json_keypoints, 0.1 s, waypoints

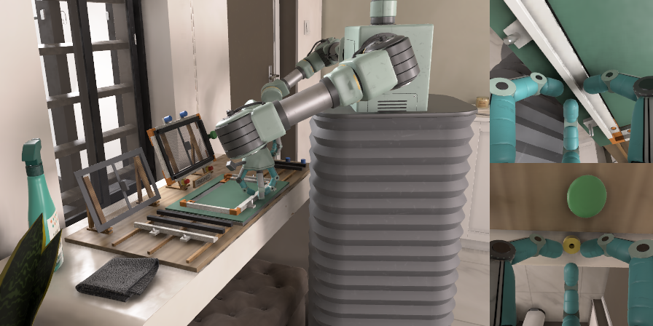R 338 -478 18, 4 12 -99, 65 -76 -7, 24, tips 0 -20 133, 18 10 133, -18 10 133. L 350 14 32, -4 -3 -100, 93 -36 -3, 24, tips 0 24 132, 15 -10 132, -15 -10 132. Base. Camera 277 1267 504, 9 -96 -28, -100 -8 -3
{"right": {"points": [333.2, -492.3, 136.6, 323.8, -461.2, 19.0, 352.3, -494.4, 16.1], "thumb": [0.0, -19.5, 132.7], "index": [17.6, 9.7, 132.5], "middle": [-17.6, 9.9, 132.9]}, "left": {"points": [355.2, 17.9, 152.3, 370.8, 6.1, 31.9, 330.0, 22.1, 33.0], "thumb": [0.0, 23.7, 131.9], "index": [15.1, -9.9, 132.2], "middle": [-15.2, -9.6, 131.7]}, "base": [0.0, 0.0, 0.000]}

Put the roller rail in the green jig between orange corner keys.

{"right": {"points": [332.6, -491.9, 136.9, 323.8, -460.8, 19.3, 352.4, -495.0, 16.5], "thumb": [0.0, -19.8, 132.5], "index": [17.3, 9.7, 132.3], "middle": [-18.0, 10.1, 132.9]}, "left": {"points": [354.7, 17.6, 152.9, 371.8, 5.3, 32.4, 327.9, 22.5, 33.6], "thumb": [0.0, 25.5, 132.1], "index": [17.1, -9.9, 132.2], "middle": [-15.9, -10.1, 131.8]}, "base": [0.1, 0.5, 0.000]}
